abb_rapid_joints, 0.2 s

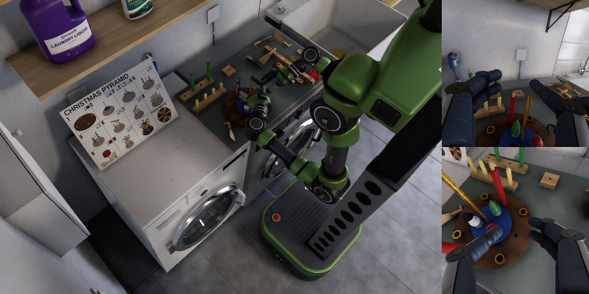R joints -11 -7 115 52 -83 59, 505 -21 973, 61 35 -71, 49 -87 0, 39, tips 0 -28 145, 12 27 147, -12 27 147. L joints 4 -20 116 88 -64 6, 515 91 1075, 93 -36 1, -36 -93 -1, 42, tips 0 30 146, 12 -28 147, -12 -29 147. Torso joints 699. Base. Camera -115 857 2198, 36 -36 -86, -69 -72 1
T_ROB_R: MoveAbsJ [-10.7,-7.3,114.8,52.2,-82.7,59.1], vmax, fine, tool0;
T_ROB_R: g_MoveTo 38.5;
T_ROB_R: Set_thumb [0.0,-28.2,145.5];
T_ROB_R: Set_index [11.5,27.5,146.9];
T_ROB_R: Set_middle [-11.5,27.3,146.8];
T_ROB_L: MoveAbsJ [3.5,-20.1,115.9,87.5,-64.5,5.6], vmax, fine, tool0;
T_ROB_L: g_MoveTo 41.6;
T_ROB_L: Set_thumb [0.0,30.1,145.7];
T_ROB_L: Set_index [11.5,-28.5,146.8];
T_ROB_L: Set_middle [-11.5,-28.6,146.7];
Set_torso [698.8];
Set_base [0.0,0.0,0.0];

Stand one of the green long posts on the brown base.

T_ROB_R: g_MoveTo 39.4;
T_ROB_R: Set_thumb [0.0,-28.3,145.4];
T_ROB_R: Set_index [11.5,27.8,147.0];
T_ROB_R: Set_middle [-11.5,27.6,146.8];
T_ROB_L: MoveAbsJ [8.0,-7.6,105.6,87.2,-68.9,8.2], vmax, fine, tool0;
T_ROB_L: g_MoveTo 41.7;
T_ROB_L: Set_thumb [0.0,30.2,145.7];
T_ROB_L: Set_index [11.5,-28.9,147.1];
T_ROB_L: Set_middle [-11.5,-28.3,146.7];
Set_base [-0.2,0.2,0.0];
